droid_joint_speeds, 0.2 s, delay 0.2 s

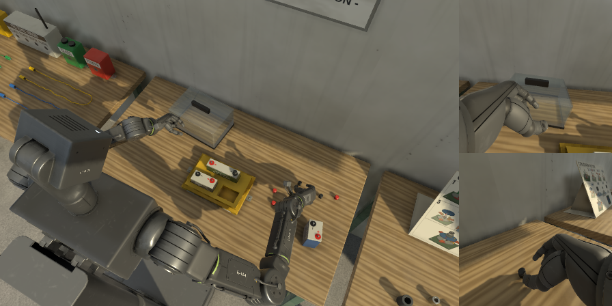R joints 6 46 -21 83 3 -31 113, 561 -416 43, 60 36 -71, 52 -86 0, 18, tips 13 18 104, 13 61 105, 5 37 62, -8 34 56, -18 33 50. L joints 15 36 -36 119 15 -57 87, 510 92 167, 25 -65 -72, -93 -36 0, 16, tips 13 -19 105, 13 -59 106, 5 -37 62, -8 -34 55, -18 -33 50. Torso joints 829. Base. Camera -30 -397 1187, 45 23 -86, 46 -89 0

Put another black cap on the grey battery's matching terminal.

[0.13, -0.16, -0.03, -0.23, -0.09, 0.08, -0.04, 0.77, 0.000, 0.000, 0.000, 0.000, 0.000, 0.000, 0.000, 0.000, 0.000, 0.000, 0.000, 0.000, 0.000, 0.000, 0.000, 0.00, 0.00, 0.00, 0.00, 0.00, 0.00, 0.00, 0.80, 0.000, 0.000, 0.000, 0.000, 0.000, 0.000, 0.000, 0.000, 0.000, 0.000, 0.000, 0.000, 0.000, 0.000, 0.000, 0.000, 0.000, 0.000, 0.00]
